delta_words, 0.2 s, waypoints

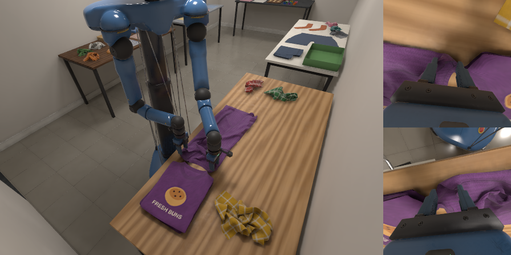R -90 949 809, 6 100 -4, 55 0 83, 50. L 98 950 683, 5 100 -3, -55 0 -84, 46. Base. Camera 1798, -3 68 73, 100 4 0

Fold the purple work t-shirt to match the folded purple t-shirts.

R down 17 away 1 tipaway 0 L right 1 down 17 near 1 tipaway 0
